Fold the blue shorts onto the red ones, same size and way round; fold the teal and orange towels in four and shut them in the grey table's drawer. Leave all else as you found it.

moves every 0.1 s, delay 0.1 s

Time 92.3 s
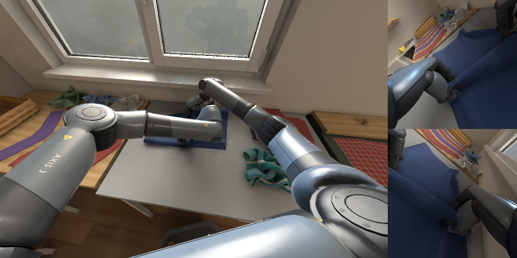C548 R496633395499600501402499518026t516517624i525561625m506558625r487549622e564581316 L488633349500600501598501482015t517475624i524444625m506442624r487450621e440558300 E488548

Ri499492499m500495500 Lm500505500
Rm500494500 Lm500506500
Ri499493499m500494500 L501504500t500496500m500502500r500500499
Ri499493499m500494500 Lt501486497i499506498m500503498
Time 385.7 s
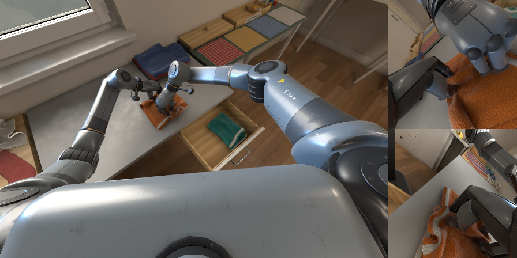C564 R463645343497600498423497437006t515528624i524550625m506551625r487549622e548568317 L445645367503600503423505437006t518461622i525438625m506438625r487444621e408605268 E495564

hold
Rm500490495
Rt505533488i499484492
hold
hold
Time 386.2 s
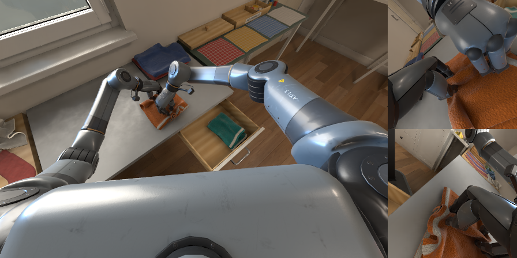C564 R463645342497600498423497437006t515528624i524550625m506551625r487548622e548568317 L446645367503600503423505437006t518461622i525438625m506438625r487444621e408605268 E495564

hold
hold
hold
R500504500
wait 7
R500501500 L498502500
R500497500 L498498500
R500493500 L498494500t501481492
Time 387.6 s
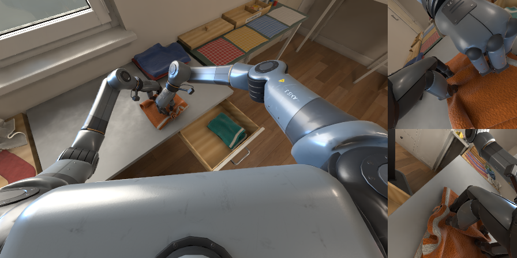C564 R464645342497600498423497437006t515529624i524550625m506551625r487549622e548568317 L445645366503600503423504437006t518461622i525438625m506438625r487444621e408604267 E495564

R500488500 L499489500
R500485500 L500485500
R500485499 L500485500
R500485500499500500500 L500485500499500500500
